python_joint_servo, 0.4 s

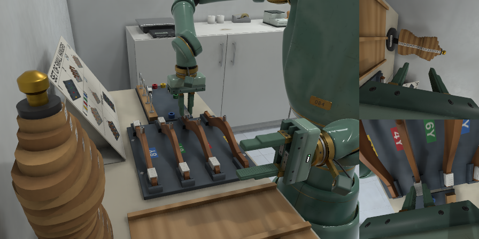R joints 81 69 -105 120 92 -80 10, 362 -317 66, 1 0 -100, 93 -35 1, 17. L joints 38 37 -68 111 -35 -52 15, 540 78 189, 93 -36 0, 0 1 100, 52. Torso joints 356. Base. Camera 869 322 487, -53 -70 -49, -80 60 0
right.servo_j([1.410, 1.196, -1.833, 2.097, 1.603, -1.400, 0.177])
right.gripper.move(0.017)
left.servo_j([0.665, 0.640, -1.195, 1.933, -0.608, -0.900, 0.269])
left.gripper.move(0.052)
torso.move(0.356)
base.move(0.000, 0.000, 0.000)

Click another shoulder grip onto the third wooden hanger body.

right.servo_j([1.370, 1.175, -1.839, 2.061, 1.558, -1.356, 0.162])
right.gripper.move(0.009)
